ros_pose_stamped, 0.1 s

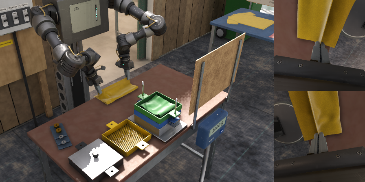R 315 -78 52, 19 23 -95, 98 1 20, 2. L 312 169 51, 19 0 -98, -98 -1 -19, 2. Base. Camera 1528 -982 1049, -58 60 -55, 71 70 1
right_pose: {position: {x: 0.3146, y: -0.0775, z: 0.0521}, orientation: {x: -0.689, y: -0.709, z: -0.150, w: 0.012}}
right_gripper: {position: 0.0019}
left_pose: {position: {x: 0.3119, y: 0.1689, z: 0.0512}, orientation: {x: -0.706, y: 0.701, z: -0.069, w: 0.068}}
left_gripper: {position: 0.0019}
base: {forward: 0.0000, left: 0.0000, turn_left: 0.000}

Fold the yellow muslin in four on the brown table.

right_pose: {position: {x: 0.3093, y: -0.0781, z: 0.0319}, orientation: {x: -0.690, y: -0.709, z: -0.150, w: -0.013}}
right_gripper: {position: 0.0005}
left_pose: {position: {x: 0.3066, y: 0.1690, z: 0.0310}, orientation: {x: -0.705, y: 0.700, z: -0.082, w: 0.080}}
left_gripper: {position: 0.0000}
base: {forward: -0.0001, left: 0.0000, turn_left: 0.000}
